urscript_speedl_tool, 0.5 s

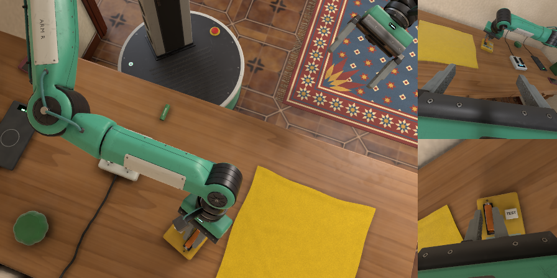R -41 889 40, -32 83 -46, -77 6 64, 18. L 319 712 404, -66 32 -68, -75 -27 60, 110. Camera 954, 0 95 31, 100 0 0

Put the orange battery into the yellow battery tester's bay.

speedl(in_tool([-0.007, 0.001, 0.010, 0.00, 0.00, 0.00]), a=5) # right
rq_move(239) # right
speedl(in_tool([0.000, 0.000, 0.000, 0.00, 0.00, 0.00]), a=5) # left
rq_move(0) # left
